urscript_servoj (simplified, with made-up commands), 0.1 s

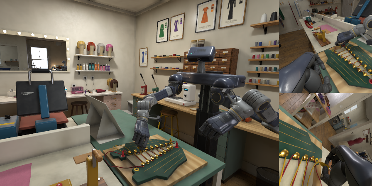R joints -11 78 -66 36 70 -44 -37, 675 169 982, 39 2 -92, 29 95 14, 0, tips 18 37 106, 19 57 107, 6 45 63, -10 43 56, -22 42 51. L joints 84 77 -62 87 105 -81 4, 464 376 1097, -5 -50 -87, -99 11 0, 10, tips 17 -29 107, 17 -65 108, 7 -43 74, -10 -41 66, -21 -39 59. Torso joints 588. Base. Camera 1050 762 1380, -52 -84 -17, -85 53 3
right: servoj([-0.1988, 1.3537, -1.1503, 0.6345, 1.2152, -0.7693, -0.6493])
right: rq_move(255)
right: set_thumb([0.018, 0.037, 0.106])
right: set_index([0.019, 0.057, 0.107])
right: set_middle([0.006, 0.045, 0.063])
right: set_ring([-0.010, 0.043, 0.056])
right: set_little([-0.022, 0.042, 0.051])
left: servoj([1.4669, 1.3501, -1.0857, 1.5102, 1.8310, -1.4068, 0.0699])
left: rq_move(228)
left: set_thumb([0.017, -0.029, 0.107])
left: set_index([0.017, -0.065, 0.108])
left: set_middle([0.007, -0.043, 0.074])
left: set_ring([-0.010, -0.041, 0.066])
left: set_little([-0.021, -0.039, 0.059])
set_torso([0.588])
set_base([0.000, 0.000, 0.0000])

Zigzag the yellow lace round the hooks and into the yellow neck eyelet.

right: servoj([-0.1534, 1.3264, -1.0465, 0.6618, 1.3243, -0.8355, -0.5755])
right: set_thumb([0.021, 0.058, 0.093])
right: set_index([0.023, 0.038, 0.091])
right: set_middle([0.006, 0.045, 0.062])
right: set_ring([-0.011, 0.043, 0.057])
left: servoj([1.4646, 1.3488, -1.0870, 1.5117, 1.8284, -1.4046, 0.0724])
left: set_thumb([0.017, -0.029, 0.106])
left: set_middle([0.007, -0.044, 0.074])
set_base([0.000, 0.000, 0.0001])
